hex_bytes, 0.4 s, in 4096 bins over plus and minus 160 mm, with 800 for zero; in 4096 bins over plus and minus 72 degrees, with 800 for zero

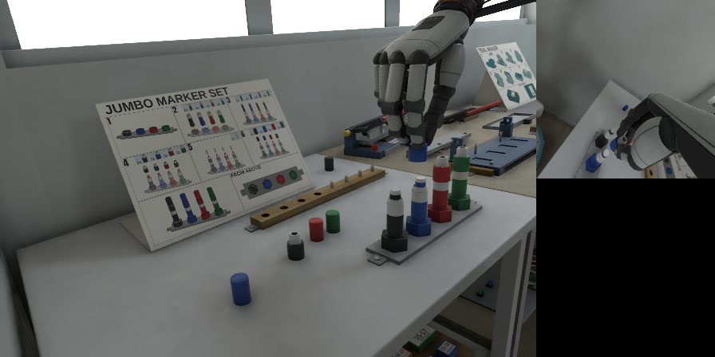R 224 139 565, -12 99 -7, -84 -14 -53, 13, tips 22 48 177, 33 82 178, 9 81 179, -14 58 87, -30 57 79. Base. Camera 1167, -3 32 95, 100 10 0

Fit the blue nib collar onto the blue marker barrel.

83079297285B7DE7FBFFB800800800800800800800800800800800800800800800800800800
